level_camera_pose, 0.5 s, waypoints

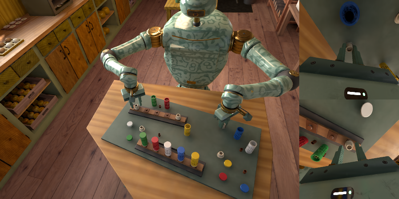R -153 741 648, 0 100 1, -95 0 -32, 35. L 274 766 506, 0 100 0, -88 0 -48, 20. Base. Camera 808, -8 74 67, 99 11 0
R462685412500600501405500468035 L569692376500600500412500452020 B500500500

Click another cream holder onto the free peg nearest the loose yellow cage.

R461663410500600501405500468038 L539677385500600500413500452015
